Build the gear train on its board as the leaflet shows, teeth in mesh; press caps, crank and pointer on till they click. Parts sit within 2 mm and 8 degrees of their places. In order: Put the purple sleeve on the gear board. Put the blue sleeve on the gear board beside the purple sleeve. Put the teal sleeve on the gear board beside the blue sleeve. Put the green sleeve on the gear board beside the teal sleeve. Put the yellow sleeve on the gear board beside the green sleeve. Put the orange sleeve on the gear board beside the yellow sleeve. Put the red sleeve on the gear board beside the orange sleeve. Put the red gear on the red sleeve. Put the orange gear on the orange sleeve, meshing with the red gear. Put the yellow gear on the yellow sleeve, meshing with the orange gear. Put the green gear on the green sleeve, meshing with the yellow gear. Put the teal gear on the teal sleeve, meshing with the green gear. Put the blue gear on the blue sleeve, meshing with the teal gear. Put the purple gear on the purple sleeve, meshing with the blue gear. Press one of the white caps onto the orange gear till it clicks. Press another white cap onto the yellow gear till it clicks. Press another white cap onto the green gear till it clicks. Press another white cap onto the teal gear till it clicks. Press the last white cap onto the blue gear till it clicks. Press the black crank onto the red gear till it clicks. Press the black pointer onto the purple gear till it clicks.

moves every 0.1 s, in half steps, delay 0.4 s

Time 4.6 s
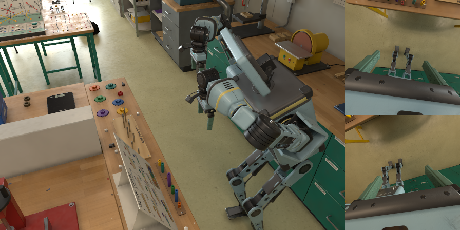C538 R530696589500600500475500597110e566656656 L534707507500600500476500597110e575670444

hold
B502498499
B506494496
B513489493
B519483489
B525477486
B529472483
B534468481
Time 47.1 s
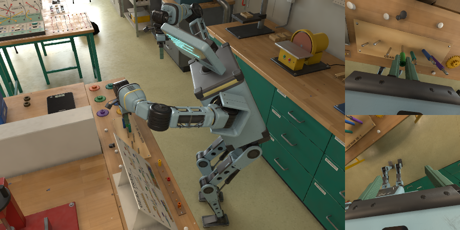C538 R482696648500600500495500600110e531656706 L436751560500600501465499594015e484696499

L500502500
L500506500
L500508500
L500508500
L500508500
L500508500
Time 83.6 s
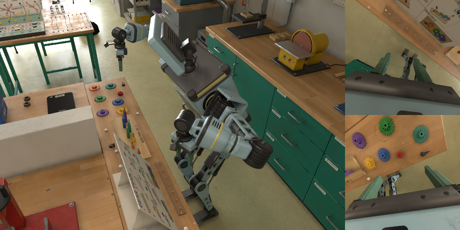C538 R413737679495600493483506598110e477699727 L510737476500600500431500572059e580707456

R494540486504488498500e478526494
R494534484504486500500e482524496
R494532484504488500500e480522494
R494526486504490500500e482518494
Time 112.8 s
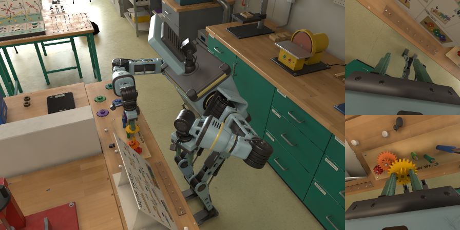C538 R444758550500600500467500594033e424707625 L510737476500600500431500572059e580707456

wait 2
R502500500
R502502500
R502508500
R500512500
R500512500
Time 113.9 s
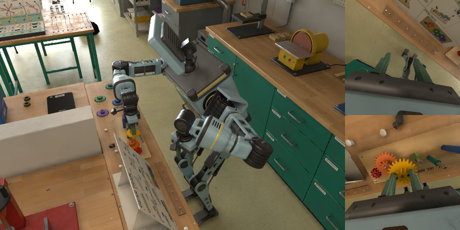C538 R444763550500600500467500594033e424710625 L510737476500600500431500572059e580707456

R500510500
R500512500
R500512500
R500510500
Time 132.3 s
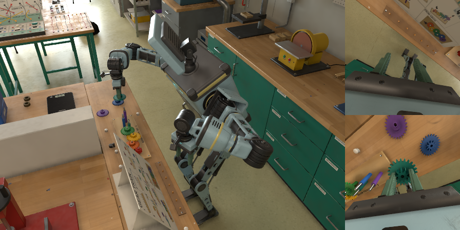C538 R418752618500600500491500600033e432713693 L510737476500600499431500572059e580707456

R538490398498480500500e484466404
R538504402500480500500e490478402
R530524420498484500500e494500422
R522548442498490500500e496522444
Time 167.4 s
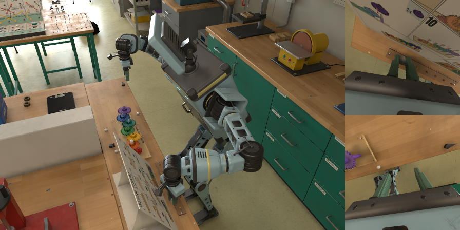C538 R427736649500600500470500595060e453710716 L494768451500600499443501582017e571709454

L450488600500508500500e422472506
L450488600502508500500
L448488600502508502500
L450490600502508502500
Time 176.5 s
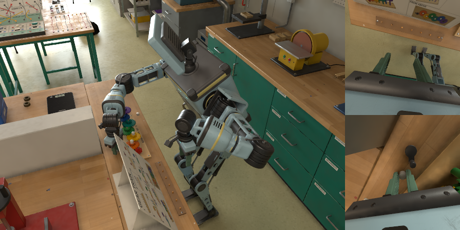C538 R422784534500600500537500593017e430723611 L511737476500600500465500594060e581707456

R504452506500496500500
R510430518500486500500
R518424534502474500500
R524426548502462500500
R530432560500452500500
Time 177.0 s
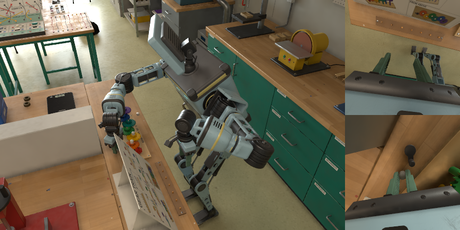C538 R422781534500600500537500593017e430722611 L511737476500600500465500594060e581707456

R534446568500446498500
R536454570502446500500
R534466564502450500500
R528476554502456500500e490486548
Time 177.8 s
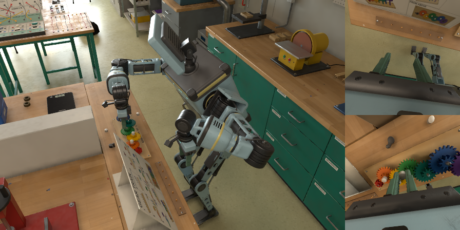C538 R434755557499600499474500596017e422708633 L511737476500600500465500594060e581708456

hold
R500500500
hold
R500506498
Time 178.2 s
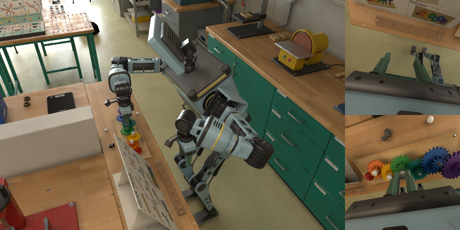C538 R436756560500600500466500594017e421708636 L511737476500600500465500594060e581708456

R498510498
R498512498
R498510496
R500510496
R500512498
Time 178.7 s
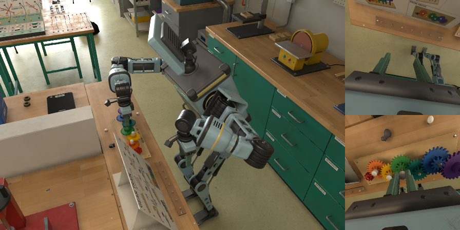C538 R436757560500600500466500594017e421709636 L511737476500600500465500594060e581708456

R500512498
R498510500500500498500
R500510500
R500510500
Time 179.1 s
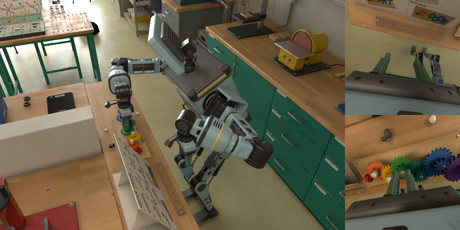C538 R435759559500600500466500594017e421710635 L511737476500600500465500594060e581708456

R500510500
R500510500
R500510500
R500510500
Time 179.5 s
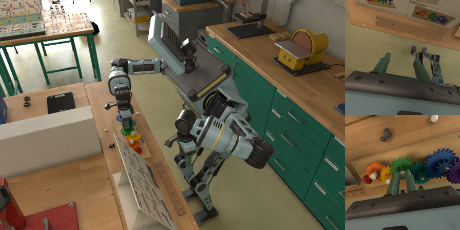C538 R435761559501600500466500594017e421711635 L511737476500600500465500594060e581708456

R500514500
R500518500502500500500
hold
hold
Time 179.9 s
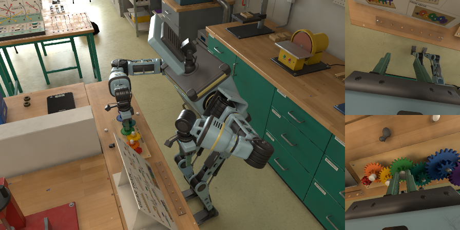C538 R435763559500600500466500594017e421712635 L511737476500600499465500594060e581708456

R500512500
R500510500
R500506500
R500502500
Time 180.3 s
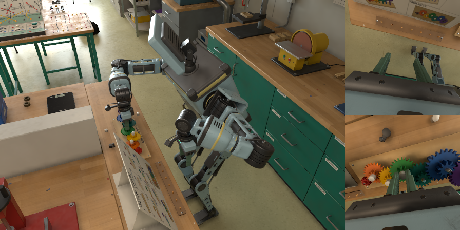C538 R435763559500600500466500594017e421712635 L511737476500600500465500594060e581708456

R500498500
R500496500
R500494500
hold
hold
R500500500
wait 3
R500500500500500500510
hold
hold
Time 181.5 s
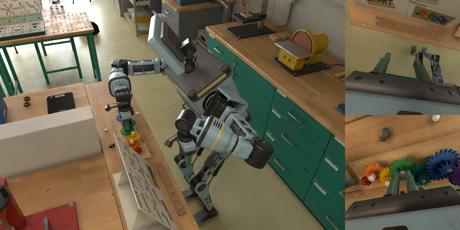C538 R435763559500600501466500594017e421712635 L511737476500600499465500594060e581708456

hold
R500488502
R496454502
R484434508500500500505
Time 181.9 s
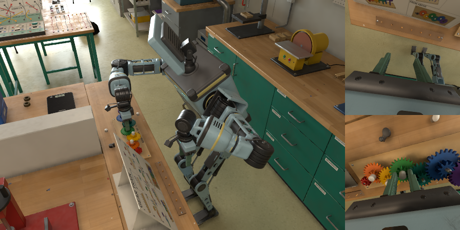C538 R435763559500600501466500594027e421712635 L511737476500600500465500594060e581708456

R456448524
R432482538500498500500
R420522542
R420552540
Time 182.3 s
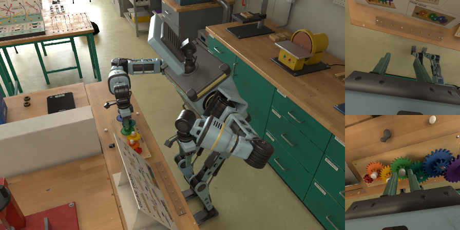C538 R434755560500600500466500594031e421708636 L511737476500600500465500594060e581708456

R424566538
R428566536
R434560534498498502500
R444552530
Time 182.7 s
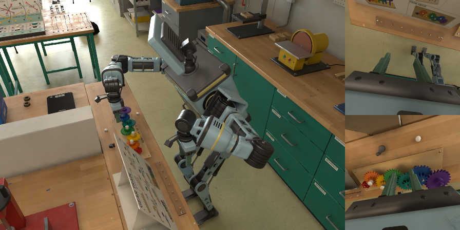C538 R418758568501600500465500594032e420711645 L511737476500600500465500594060e581708456

R460538522
R472526514
hold
hold
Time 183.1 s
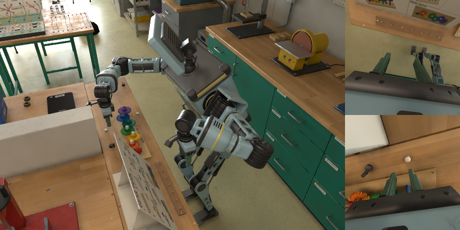C538 R404770576500600500464500593032e420717651 L511737476500600500465500594060e581708456

hold
R500500500
hold
R500514500
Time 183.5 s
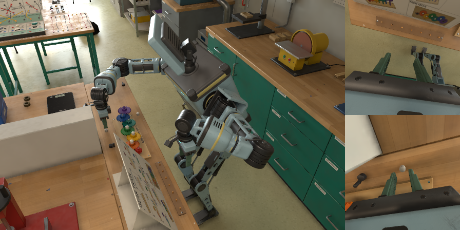C538 R400774578500600500464500593032e420719653 L511737476500600500465500594060e581708456

R500530500
R500538500
R502538500
R502530500
R500520500e500502498
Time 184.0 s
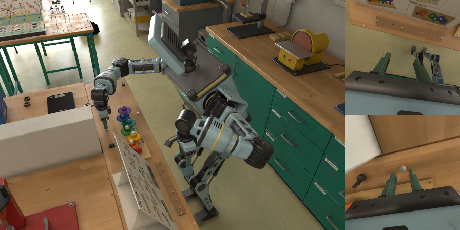C538 R400777578500600500464500593032e420720653 L511737476500600500465500594060e581708456

R500510500
hold
hold
R500500500500500500476
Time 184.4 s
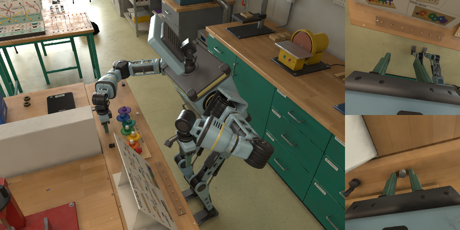C538 R401783578500600500464500593032e420723653 L511737476500600500465500594060e581708456

hold
hold
hold
hold
hold
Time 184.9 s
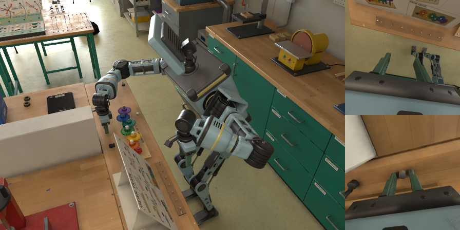C538 R401784578500600500464500593023e420723652 L511737476500600500465500594060e581708456

R502478500
R504452500
R514426498
R528414498
R544414494
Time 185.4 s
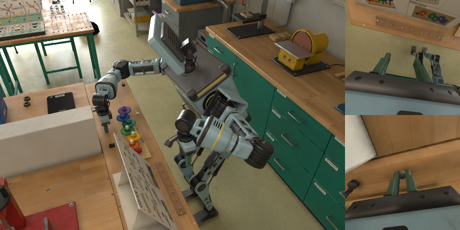C538 R401784578500600500464500593016e420722652 L511737476500600500465500594060e581708456

R558424492502500498500
R572434490
R580442488
R586456486
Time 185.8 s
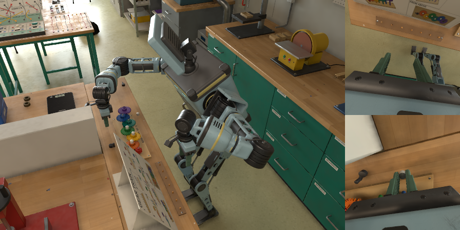C538 R405767577499600500464500593016e420715653 L511737476500600500465500594060e581708456

R588468486e502474480
R574494490
R558518492
R534528494
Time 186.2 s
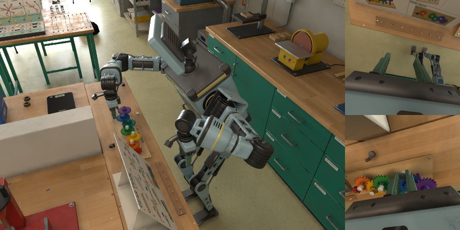C538 R421753575500600500464500593016e420709651 L511737476500600500465500594060e581708456

R512526498
R502516500
R500506500
hold
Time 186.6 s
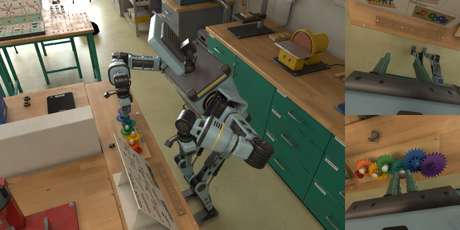C538 R435753572500600500464500593016e420708647 L511737476500600500465500594060e581708456

hold
hold
R500502500
R500504498
R500508500502500500500
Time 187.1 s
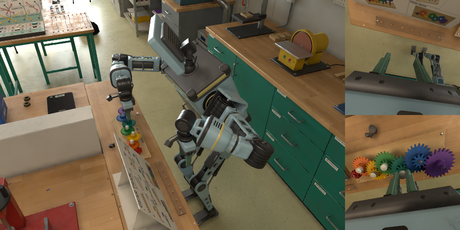C538 R436756572500600500464500593016e420709647 L511737476500600500465500594060e581708456

R500510500
R500510500
R500510500
R500510500
R500510500
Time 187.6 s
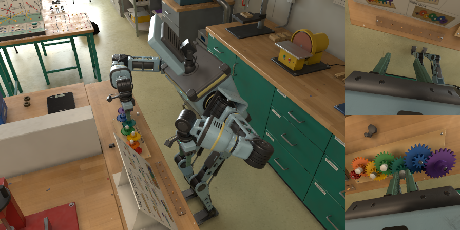C538 R436758572500600501464499593016e420710647 L511737476500600500465500594060e581708456

R500510500
R500512500
R500516500
R500516500
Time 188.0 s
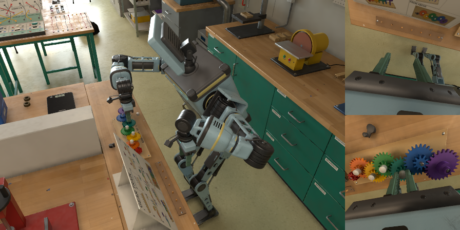C538 R436759572500600501464499593016e420711647 L511737476500600500465500594060e581708456

R500516500
hold
R500512500
R500508500
R500504500
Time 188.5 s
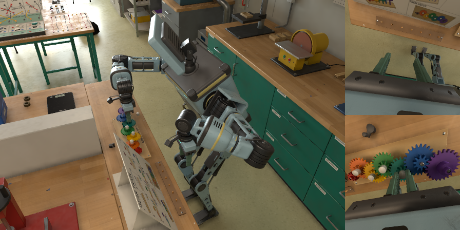C538 R436760572500600501464500593016e420711647 L511737476500600499465500594060e581708456

R500500500
R500496500500500500500
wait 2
R500500500
hold
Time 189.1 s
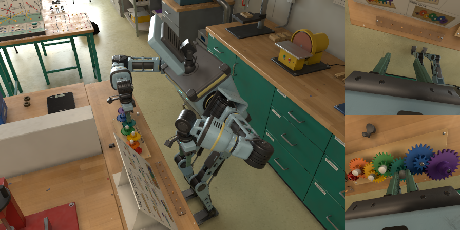C538 R436760572500600500464500593016e420711647 L511737476500600500465500594060e581708456

hold
hold
R500500500500500500510
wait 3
R500488502
R500458504
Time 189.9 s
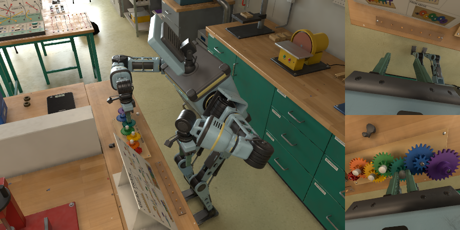C538 R436760572500600500464500593026e420711647 L511737476500600500465500594060e581708456

R504436518500500500506
R508440546
R512464572
R514502588
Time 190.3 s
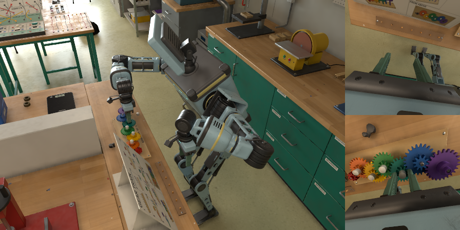C538 R436758572500600501464500593026e420709648 L511737476500600500465500594060e581708456

R514534590
R514550588e516524592
R514556586
R514558584
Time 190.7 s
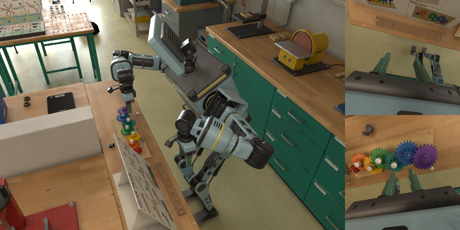C538 R438747583500600500464500593032e421707660 L511737476500600500465500594060e581708456

R512560576
R510560562500500500500
R508556546
R504548528
